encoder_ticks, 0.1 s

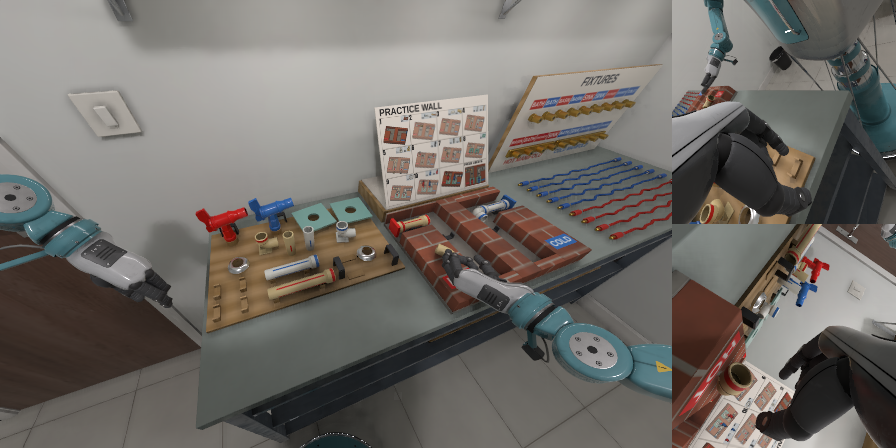R joints 53 85 -88 135 -59 -36 44, 463 -280 122, 96 -21 -21, 22 97 6, 29, tips 15 16 124, 15 77 126, 6 44 74. L joints 76 82 -71 108 122 -80 -79, 363 341 123, 0 1 -100, 20 98 1, 29, tips 15 -17 124, 15 -77 125, 6 -44 74. Torso joints 298. Base. Head 0 43. Camera 155 0 509, 73 0 -68, 0 -100 0
2653,3010,1044,3580,1377,1633,2545,29,15,16,124,15,77,126,6,44,74,2907,2980,1240,3279,3437,1139,1146,29,15,-17,124,15,-77,125,6,-44,74,298,0,0,2048,2047,2538

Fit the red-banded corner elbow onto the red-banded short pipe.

2663,2996,1048,3588,1454,1615,2495,28,15,18,124,15,76,126,6,44,74,2907,2979,1241,3279,3437,1139,1146,29,15,-16,124,15,-76,125,6,-43,74,298,0,0,2048,2047,2538
